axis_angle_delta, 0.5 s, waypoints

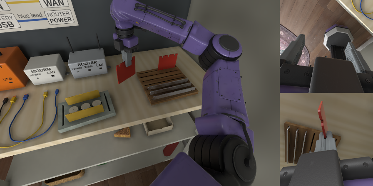R 525 -353 155, 1 0 -100, 100 7 1, 4. L 511 297 264, 0 0 -100, 0 -100 0, 94. Base. Head -42 46. Camera 110 -54 487, 52 -47 -72, -67 -74 0

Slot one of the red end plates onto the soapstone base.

right position: 2.7 17.6 2.6; rotation: 0.00 0.01 1.00 36.2; gripper: 0.0
left position: 0.0 0.0 0.0
base: 0.0 0.0 0.0
head: 0.1 0.0
